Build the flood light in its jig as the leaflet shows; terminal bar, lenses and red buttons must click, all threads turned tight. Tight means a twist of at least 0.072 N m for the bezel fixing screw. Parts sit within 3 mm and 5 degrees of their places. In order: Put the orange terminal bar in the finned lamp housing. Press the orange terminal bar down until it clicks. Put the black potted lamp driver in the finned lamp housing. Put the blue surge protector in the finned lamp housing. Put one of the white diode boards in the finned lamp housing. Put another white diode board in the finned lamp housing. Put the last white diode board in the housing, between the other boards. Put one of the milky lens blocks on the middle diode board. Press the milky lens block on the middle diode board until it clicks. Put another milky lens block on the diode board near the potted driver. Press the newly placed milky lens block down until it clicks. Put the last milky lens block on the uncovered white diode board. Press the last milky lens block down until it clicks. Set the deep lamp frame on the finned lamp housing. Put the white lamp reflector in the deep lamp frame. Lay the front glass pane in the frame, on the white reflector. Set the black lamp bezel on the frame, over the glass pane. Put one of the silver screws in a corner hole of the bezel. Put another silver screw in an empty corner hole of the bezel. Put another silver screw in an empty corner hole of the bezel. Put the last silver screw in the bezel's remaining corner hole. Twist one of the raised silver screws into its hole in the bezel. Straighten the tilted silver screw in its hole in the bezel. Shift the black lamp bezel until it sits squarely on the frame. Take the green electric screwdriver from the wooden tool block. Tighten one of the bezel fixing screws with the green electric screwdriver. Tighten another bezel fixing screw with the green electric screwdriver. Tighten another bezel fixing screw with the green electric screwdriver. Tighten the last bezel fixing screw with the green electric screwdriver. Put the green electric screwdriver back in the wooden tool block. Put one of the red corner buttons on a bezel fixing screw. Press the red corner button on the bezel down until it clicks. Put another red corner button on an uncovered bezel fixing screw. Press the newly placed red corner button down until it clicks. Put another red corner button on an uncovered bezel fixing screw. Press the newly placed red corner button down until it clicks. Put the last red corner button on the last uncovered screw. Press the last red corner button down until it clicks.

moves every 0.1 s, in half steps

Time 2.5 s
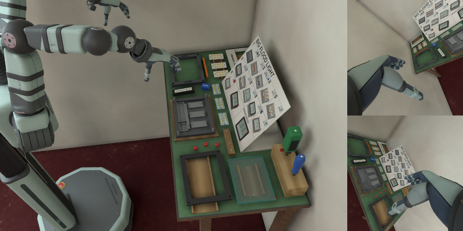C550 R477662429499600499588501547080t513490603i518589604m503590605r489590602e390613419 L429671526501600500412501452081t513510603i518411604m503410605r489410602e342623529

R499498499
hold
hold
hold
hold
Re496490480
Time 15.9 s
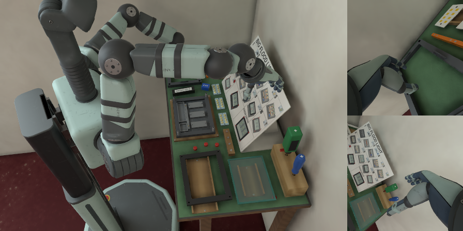C550 R549662403499600499589501546080t513490603i518589604m503590605r489590602e459610386 L487756550501600501507501400033t513492605i512429605m505464562r492466556e441664520

hold
Lt500501500
Lt500504501i502495501m499499510
Lt500511500i504488500m499489528
Lt500515499i505485499m499465540
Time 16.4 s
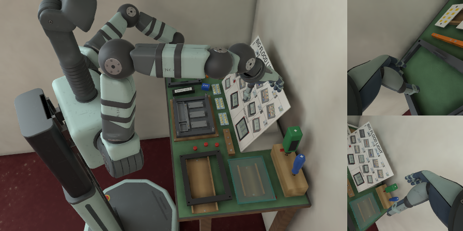C550 R549662403499600499589501546080t513490603i518589604m503590605r489590602e459610386 L488756551501600501507501400046t513499605i515421606m504460582r492466556e441665519

Lt500514498i506487498m501453531
Lm501458515
Lm501475502
hold
hold
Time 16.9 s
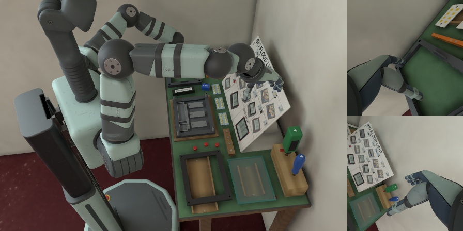C550 R549662403499600499589501546080t513490603i518589604m503590605r489590602e459610386 L487756551501600501507501400081t513510603i520411604m505410605r492466556e441665519

Lm500499500
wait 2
L510492502501514501500t500492501i500507501m500503500
L521486505503528503500t500489501i500511501m500507500
L531484510503542503500t500487501i500512501m500510500
L538484512504554504500t500488500i500511500m500511500
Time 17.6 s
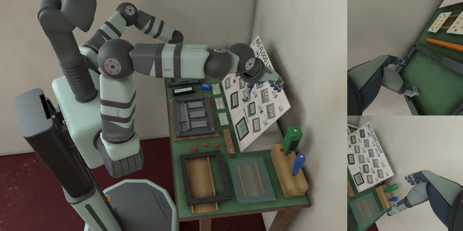C550 R549662403499600499589501546080t513490603i518589604m503590605r489590602e459610386 L490754552499600502494502400072t513502604i520419605m505415605r492466556e440663520

L545486514504562504500t500489500i500511500m500511500
L549486516505564506500t500489500i500511500m500511500
L550492514507566505500t500489500i500511500m500511500
L552498513505566503500t500488500i500511500m500511500
L550504514507566502500t500490500i500511500m500511500
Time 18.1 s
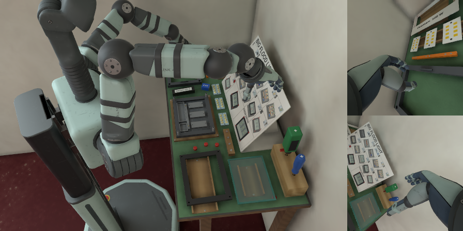C550 R549662403499600499589501546080t513490603i518589604m503590605r489590602e459610386 L503752556497600507442504418039t513485605i520436605m505432605r492466556e437661521

L549510516507568502500t500492500i500505500m500511500
L546514515507568502500t500497500i500504500m500505500
L543518512508566501500t500498500i500502500m500505500
L541518509507560499500t501491497i499506498m500504498r500500499
L535518509506554498500t499500500i500501500m500501500r500501500
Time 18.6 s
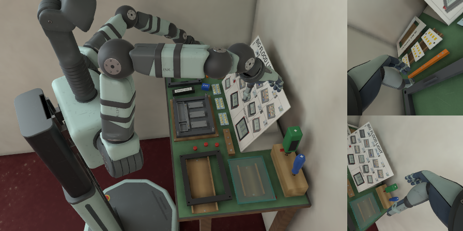C550 R549662403499600499589501546080t513490603i518589604m503590605r489590602e459610386 L516756561502599515405507469017t513475604i520446605m505445605r492466555e439669522

L527516506504542499500t500496499i500502500m500503499r500500499
L517514504503530497500t501487496i499506499m500507498r500500498
L510512499t500501500i500499500m501500500r500499500
L501510499501504499500t500505501m500498501r500500501
hold
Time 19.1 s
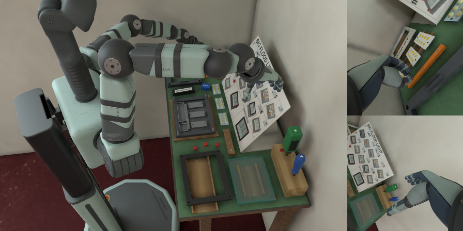C550 R549662403499600499589501546080t513490603i518589604m503590605r489590602e459610386 L521760562507598516401508492011t513471603i520448605m505447604r492466555e442678521

L499500499
Lt500502501
hold
L497498497
hold
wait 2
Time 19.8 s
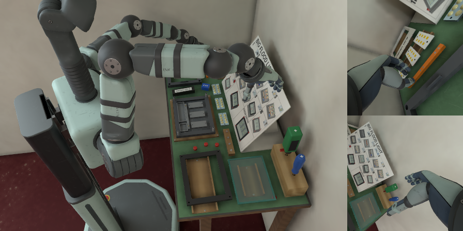C550 R549662403499600499589501546080t513490603i518589604m503590605r489590602e459610386 L521761562507598517401508492017t513475605i520446605m505446605r492466555e442678521

L499508499499500499500
L500518497
L499522499
L500518497
L499514499500500500500
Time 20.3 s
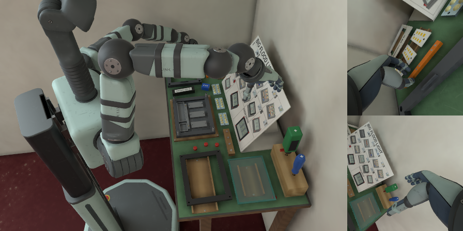C550 R549662403499600499589501546080t513490603i518589604m503590605r489590602e459610386 L521765562507598516401508492017t513475605i520446605m505446605r492466555e443682520

L499510496
L499506499
L499504499
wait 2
Lt500498500m500501500
Lt500494500i500504500m500504500
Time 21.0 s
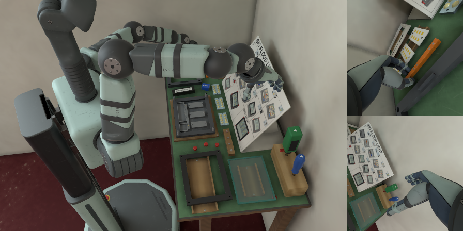C550 R549662403499600499589501546080t513490603i518589604m503590605r489590602e459610386 L521767563507598516401508492017t513475605i520446605m505446605r492466555e443685520

hold
Lt500494500i500504500m500504500
Lt500495500i500504500m500505500
Lt500499499i500504500
Lt500497499i499500500m500501500
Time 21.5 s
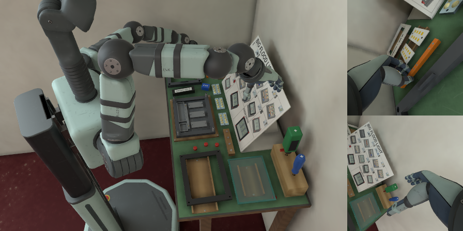C550 R549662403499600499589501546080t513490603i518589604m503590605r489590602e459610386 L521767562507598516401508492007t513471605i520451605m505451606r492466555e443684520

Lt501490497i499502499m500502498r500500499
Lt501484495i499504498m500504497r500500497
Lt502482493i499507497m500507496
Lt501484494
Li499508497m499508496r500500498
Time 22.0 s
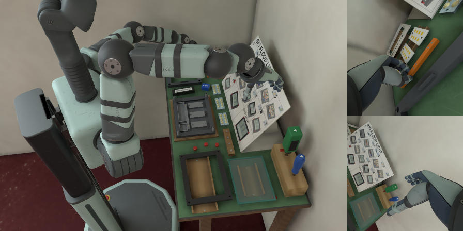C550 R549662403499600499589501546080t513490603i518589604m503590605r489590602e459610386 L521767563507598516401508492005t513468604i520450605m506450605r492466553e443685520

Lr500500498
Lr500500498
hold
Lm500508497r500500498
L499494496
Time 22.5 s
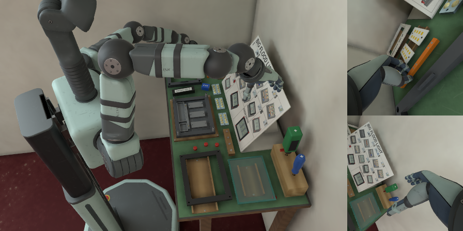C550 R549662403499600499589501546080t513490603i518589604m503590605r489590602e459610386 L521767563507598516401508492005t513468604i520450605m505451605r492466550e443685520

L498490494
L495476488r500499498
L490464477
L483454454e479434513
L476452431e468424512
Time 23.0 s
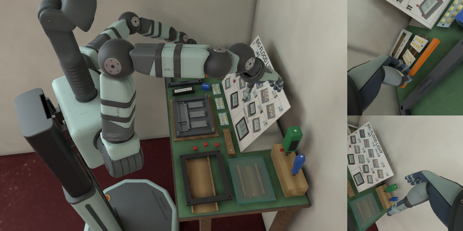C550 R549662403499600499589501546080t513490603i518589604m503590605r489590602e459610386 L519760556507598516401509492005t513468604i520450605m505451605r492465547e440675522

L473452412r500499499
L470454406
L469458405
L468462403
L466468402
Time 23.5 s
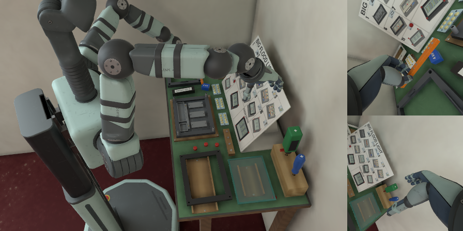C550 R549662403499600499589501546080t513490603i518589604m503590605r489590602e459610386 L511749532508598516401509492005t513468604i520450605m505451605r492464546e432656522

L468474400499500501500
L468486398
L468496398
L468508398e522492483
L469516399e534500481
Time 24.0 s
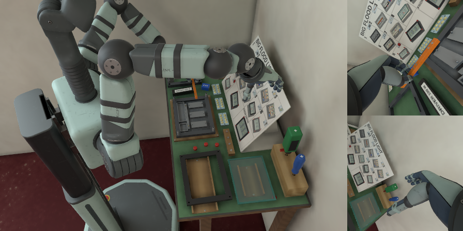C550 R549662403499600499589501546080t513490603i518589604m503590605r489590602e459610386 L504747509507598516401509492005t513468604i520450605m505451605r492464546e433649518

L468524400e547506474
L469526402e557508465
L470526406e563512457
L471524413e564514451
L477522432e555516457
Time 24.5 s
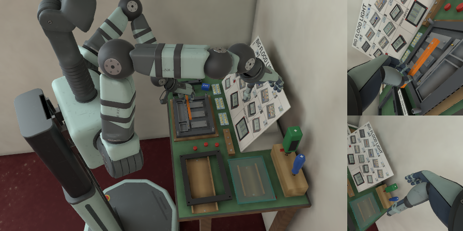C550 R549662403499600499589501546080t513490603i518589604m503590605r489590602e459610386 L497754485507598516401508492005t513468604i520450605m505451605r492464546e447651509

L484520452e542516466
L492516475e525516480
L495512491e512514495
L499506499
L499502501
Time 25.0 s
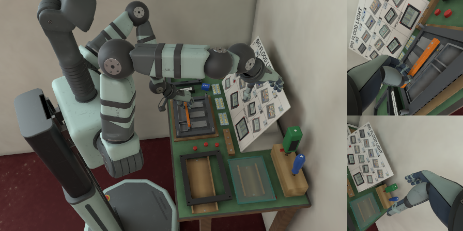C550 R549662403499600499589501546080t513490603i518589604m503590605r489590602e459610386 L495758478507599516401508492005t513468604i520450605m505451605r492464546e454654504

hold
hold
hold
L499506499500502503500
L499514501498504504500
L499514501
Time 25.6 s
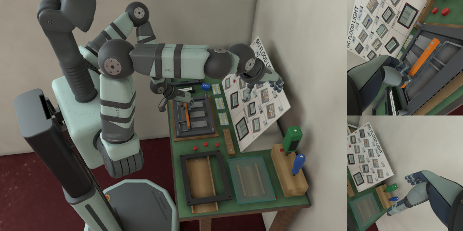C550 R549662403499600499589501546080t513490603i518589604m503590605r489590602e459610386 L495760479505599515400506494005t513468604i520450605m505451605r492464546e453655505

hold
L499502499
hold
L499500499501500501500
hold
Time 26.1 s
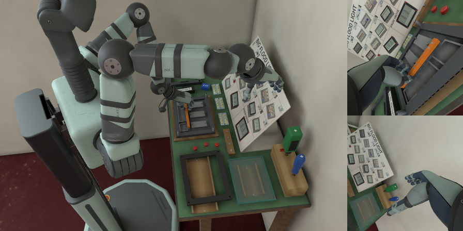C550 R549662403499600499589501546080t513490603i518589604m503590605r489590602e459610386 L495761479505599515400506494005t513468604i520450605m505451605r492464546e454656505

Lt502486495m499509496r500499500
hold
hold
hold
L497500500
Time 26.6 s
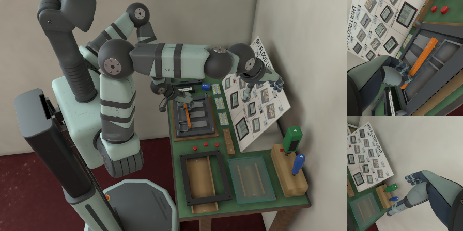C550 R549662403499600499589501546080t513490603i518589604m503590605r489590602e459610386 L495761479505599515400506494005t513469605i520450605m504452605r492463546e454656505

L497502500
L499504499
L499504499
L499506499
L497506500499500499500t500485494m500507496
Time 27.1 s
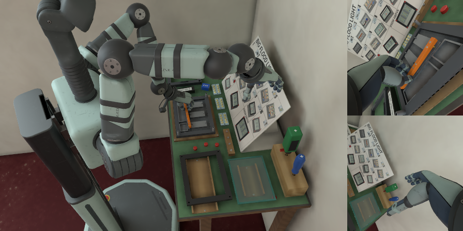C550 R549662403499600499589501546080t513490603i518589604m503590605r489590602e459610386 L495762479505599515400506494005t513469605i520451605m504452605r492463546e454656505

L497504500
hold
hold
L499500499501506504500m500506498
L501496499501512507500
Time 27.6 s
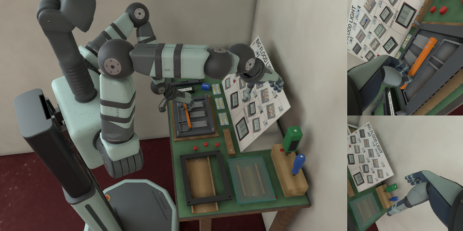C550 R549662403499600499589501546080t513490603i518589604m503590605r489590602e459610386 L495761479504599515400505496005t513469604i520451605m504452604r492463546e453656506

L501496499500510506500
hold
hold
hold
hold
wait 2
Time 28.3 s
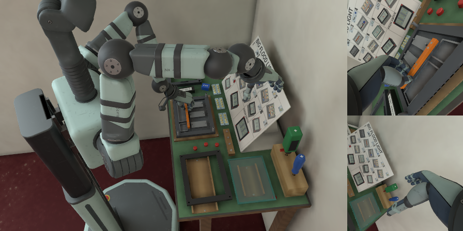C550 R549662403499600499589501546080t513490603i518589604m503590605r489590602e459610386 L495761479503599515400503499005t513469604i520451605m505451605r492463546e452655506

L497500500499500501500
L497502500497498503500
L497502500
L499504499
hold
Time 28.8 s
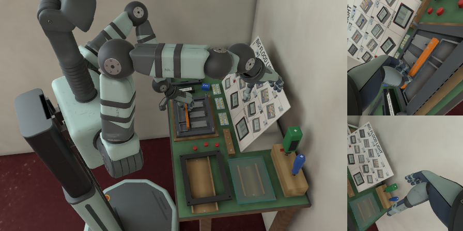C550 R549662403499600499589501546080t513490603i518589604m503590605r489590602e459610386 L495762479502599513400502498005t513469604i520451605m505451605r492463546e452656507

L499502499
hold
L497500500
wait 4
L497502500
hold
hold
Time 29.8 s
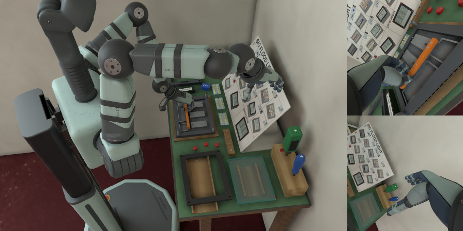C550 R549662403499600499589501546080t513490603i518589604m503590605r489590602e459610386 L495762479502599513400502498006t513469605i520450605m505451605r492463546e452656507

hold
Lt500492498i499504499m500504499
L497500500t500499500i500501500m500501500
L497498500t500501500i500499500m500499500
L497498500
L497494500t500501500i500499500m500499500
L499490499i500499500m500499500
L499484499t500505500i500495500m500495500
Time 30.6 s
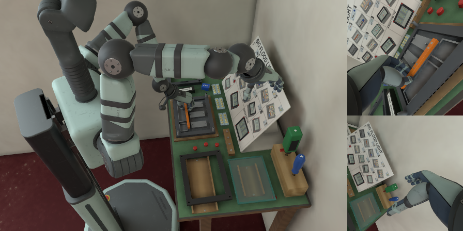C550 R549662403499600499589501546080t513490603i518589604m503590605r489590602e459610386 L495761479502599513400502498010t513471605i520448605m505449605r492463546e452655507

L500484497t500506500i500494500m500495500r500501504
L509488484i500496500r500503505
L519494470i500499500r500502506
L522498464i500501500r500501505
L519500467m501500500r500500504
